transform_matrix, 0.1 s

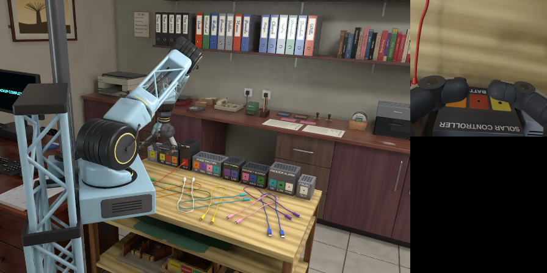R 389 708 906, -2 6 -100, -75 66 5, 19, tips 0 -23 157, 30 124 157, 0 20 160, -30 124 157. Base. Camera -9 -986 1565, 33 89 -31, 94 -34 4
matrix: -0.661 -0.751 -0.017 0.389 -0.750 0.658 0.063 0.708 -0.036 0.055 -0.998 0.906; gripper: 0.019; thumb: 0.000 -0.023 0.157; index: 0.030 0.124 0.157; middle: 0.000 0.020 0.160; ring: -0.030 0.124 0.157
base: 0.000 0.000 0.000

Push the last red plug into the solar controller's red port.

matrix: -0.648 -0.761 -0.031 0.345 -0.761 0.645 0.060 0.736 -0.026 0.062 -0.998 0.905; gripper: 0.020; thumb: 0.000 -0.023 0.158; index: 0.030 0.125 0.157; ring: -0.030 0.125 0.157
